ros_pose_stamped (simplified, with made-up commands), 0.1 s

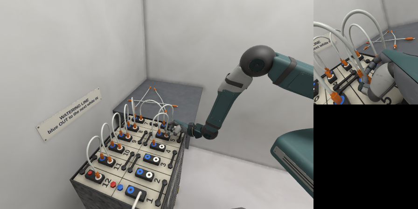R 420 520 913, -3 90 -44, 100 3 1, 0, tips 18 36 105, 19 54 108, 7 44 64. Base. Camera -173 637 1479, 83 -11 -54, -13 -99 -1
pose: {position: {x: 0.4204, y: 0.5203, z: 0.9132}, orientation: {x: -0.587, y: -0.611, z: -0.371, w: 0.380}}
gripper: {position: 0.0000}
thumb: {thumb_x: 0.0177, thumb_y: 0.0360, thumb_z: 0.1052}
index: {index_x: 0.0190, index_y: 0.0537, index_z: 0.1077}
middle: {middle_x: 0.0065, middle_y: 0.0441, middle_z: 0.0635}
base: {forward: 0.0000, left: 0.0000, turn_left: 0.000}

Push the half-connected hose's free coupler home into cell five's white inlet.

pose: {position: {x: 0.4181, y: 0.5205, z: 0.8990}, orientation: {x: -0.590, y: -0.610, z: -0.367, w: 0.382}}
thumb: {thumb_x: 0.0217, thumb_y: 0.0610, thumb_z: 0.0892}
index: {index_x: 0.0249, index_y: 0.0307, index_z: 0.0897}
middle: {middle_x: 0.0065, middle_y: 0.0449, middle_z: 0.0631}
base: {forward: 0.0001, left: 0.0000, turn_left: 0.000}
